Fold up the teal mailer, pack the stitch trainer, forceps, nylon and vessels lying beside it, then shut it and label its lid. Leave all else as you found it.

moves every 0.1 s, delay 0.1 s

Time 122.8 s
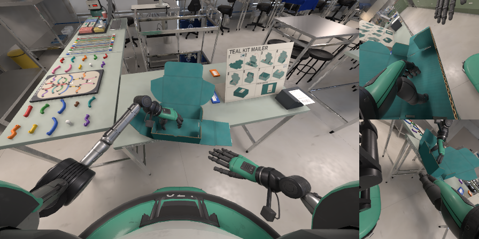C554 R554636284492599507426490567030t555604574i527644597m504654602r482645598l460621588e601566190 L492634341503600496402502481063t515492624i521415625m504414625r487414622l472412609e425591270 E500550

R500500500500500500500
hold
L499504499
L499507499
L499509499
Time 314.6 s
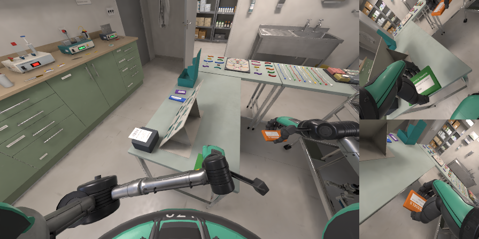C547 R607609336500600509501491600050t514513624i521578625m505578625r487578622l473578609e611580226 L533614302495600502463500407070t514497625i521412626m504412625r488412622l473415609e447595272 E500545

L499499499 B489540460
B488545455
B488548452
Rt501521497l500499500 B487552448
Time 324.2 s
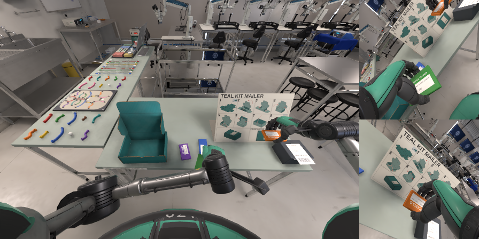C547 R608609336501600509501491600050t515514624i521579626m504578625r487578622l473576609e613580225 L534614302495600502463500407070t516497625i521412625m504412625r488412622l473415609e449595272 E500545

Rt499521496m501493498l500499500 B505527500
B503520500
Lt499480500 B502514501
B501507501
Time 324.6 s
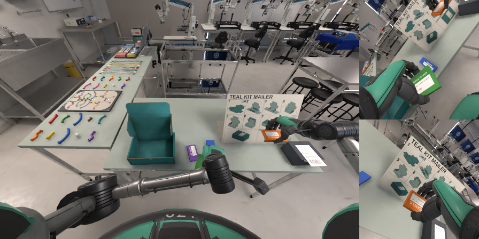C547 R608609336501600509501491600050t514514624i521578626m504578625r487578622l473575609e612580225 L534614302495600501463500407070t516497625i521412625m504412625r488412622l473415609e448595272 E500545

hold
hold
hold
hold
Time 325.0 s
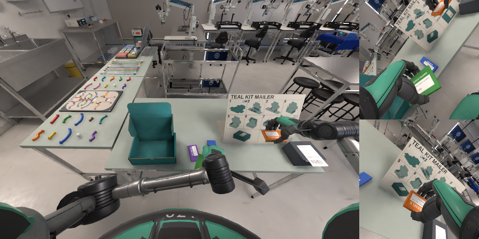C546 R607609336500600509501491600050t514513624i521578626m504578625r487578622l472575609e610580225 L534614302495600502463500407070t515497625i521412625m504412625r488412622l473415609e446595273 E500545

hold
L483502505500497500500
L468505511500494500500
L456508515500492500500
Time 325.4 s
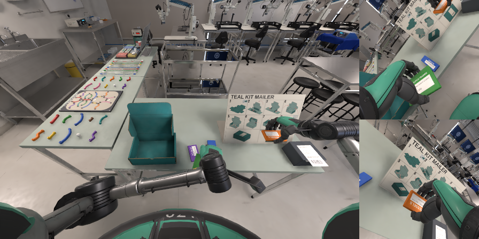C546 R607609336500600509501491600050t514513624i521578626m504578625r487578622l472575609e610580225 L529615303495600502466500406070t515497625i521412625m505412625r488412622l473415609e445595273 E500545

L451509517500492500500
L449509518500491500500e456495491
Rt501521496l500499500 L449509518500491500500e457492490
L449508518500491500500e459490488
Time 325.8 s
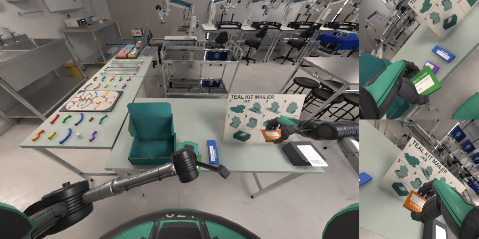C546 R607609336500600509501491600050t514513624i521578626m504578625r487578622l472575609e610580225 L510618310495600501477500403070t515497625i521412625m505412625r488412622l473415609e428594269 E500545

L449508517500491500500e461489486
L449509517500490501500e463487486
L449509517501490501500e465485486
L450509518501491501500
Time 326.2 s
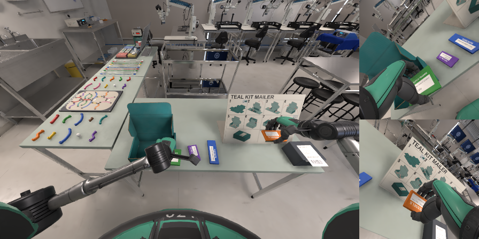C546 R607609336500600509501491600050t514513624i521578626m504578625r487578622l472574609e610581225 L489622318495600500491500400070t515497625i521412625m505412625r488412622l473415609e412590263 E500545

L452509520500492500500
L459509526500493500500
L469511532500494500500
L483516533
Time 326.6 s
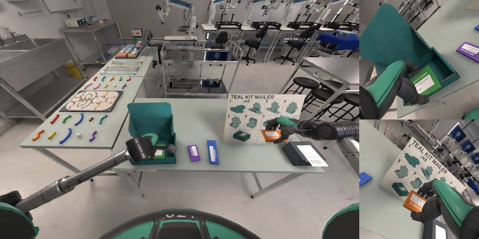C546 R607609336500600509501491600050t514513624i521578626m504578625r487578622l472574609e610581225 L471626327495600500501500400070t515497625i521412625m505412625r488412622l473415609e400583259 E500545

L493522530
L499528521
L501532512
L501535506e507507500
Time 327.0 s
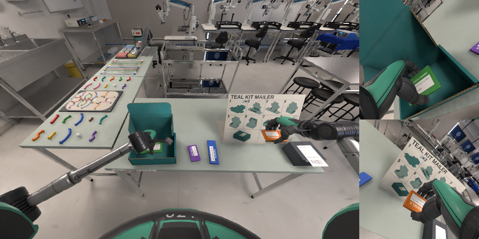C547 R607609336500600509501491600050t514513624i521578626m504578625r487578622l472574609e610581225 L467636338495600499503499400070t515497625i521412625m505412625r488412622l473415609e402584261 E500545

Rt502521497m500494499 L501534504
L500529503
L501524501
L500519500
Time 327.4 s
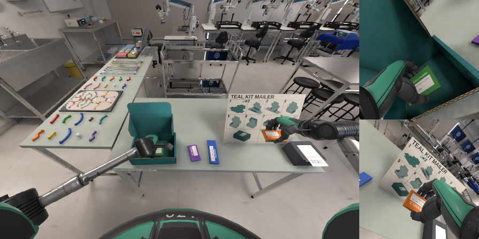C547 R607609336501600509501491600050t515514624i521578626m504578625r487578622l472574609e610580225 L468649340495600499503500400070t515497625i521412625m505412625r488412622l473415609e406587261 E500545

L501516500
L500509500
hold
hold
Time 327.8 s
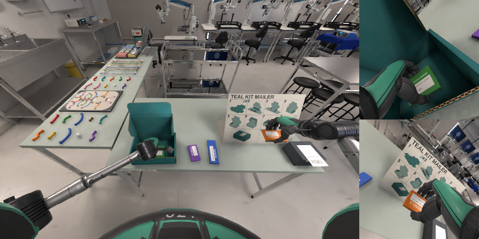C546 R607609336500600509501491600050t515514624i521578626m504578625r487578622l472574609e610580225 L468654340495600500503500400070t515497625i521412625m505412625r488412622l473415609e408588260 E500545

L500501499t499490500i500506500m500503500r500501500
Lt500501500i499500500m500501500r500501500
Li500499500m500499500r500499500l500499500
Lt500501500i500498500m500498500r500498500l500498500
Lt500501500i500497500m500497500r500497500l501499500
Lt500502500i500497500m500496500r500497500l500498500
Lt500507500i500490500m500490500r500491500l500491497
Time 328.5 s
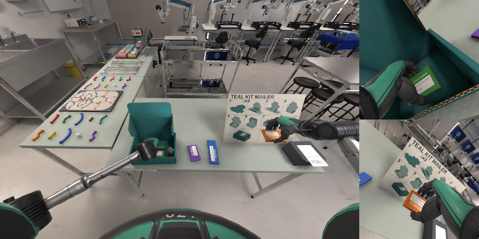C546 R607609336500600509501491600050t515514624i521578626m504578625r487578622l472574609e610580225 L468654340495600500503500400074t515499625i520410625m504410625r488410622l473413609e407589260 E500545

Li501489500m500489500l499488496
Lt500504500m500490500
Li501500500
Lt501499500m499500500
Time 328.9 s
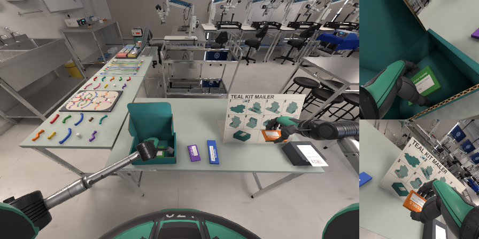C546 R607609336500600509501491600050t515514624i521578626m504578625r487578622l472574609e610580225 L468654340495600500503500400092t514506625i521399625m504400625r488402622l472402606e407589260 E500545

Rt500521496 Lt501491502i500506501m500505500
L500494500t501481502i499509502m500508500
L500482500t501478502i499511502m500509500
L500469499t500485500i499507501m500505500r500504500l500503501
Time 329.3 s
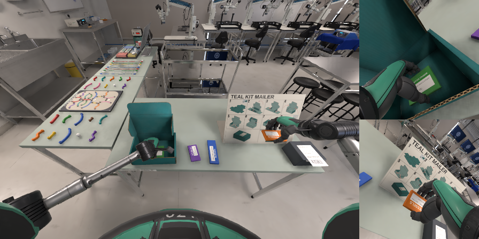C547 R607609336500600509501491600050t515514624i521578626m504578625r487578622l472574609e610580225 L468653340495600500503500400074t515495627i521406627m504405625r488402622l472401605e407588260 E500545

L500458497t499513497i500495498m500496500r499500500l501500500e488489504
L502452492500501500500t499517497i500495498m500494500r500499500l500499500e487487504
L506451486500504501500t500518496i500494498l500499500
L513461478501509501500t500506499i500498500m500498500l500499500
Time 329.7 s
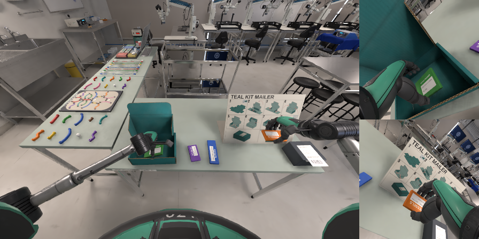C546 R607609336500600509501491600050t515514624i521578626m504578625r487578622l472574609e610581225 L468636337495600500502501400087t514504624i521402625m504402625r487402622l472401605e403585261 E500545

L521476471502514502500t501499500
L526488466502518503500t500496501i500502501l500499500
L528493466502519503500
L528495472502519503500
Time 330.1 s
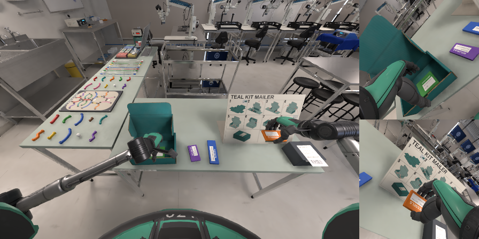C546 R607609336500600509501491600050t515514624i521578626m504578625r487578622l472574609e610580225 L477626325492600505481503402089t515506624i521402625m504401625r488401622l472402605e400583260 E500545

L529496479502519503500
L529497486503520502500
L529499491503520502500
L529500496502519502500e510501514
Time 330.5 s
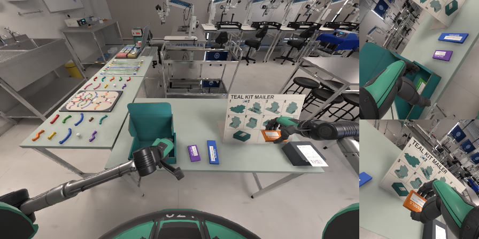C546 R607609336500600509501491600050t515514624i521578626m504578625r487578622l472574609e610580225 L488625317490599512455506411088t515505624i521402626m504401625r488401622l472401605e401584260 E500545

L530501500502519503500e512501518
L530501502502519503500
L529502504503519502500
Rt499521496 L529501505503519502500
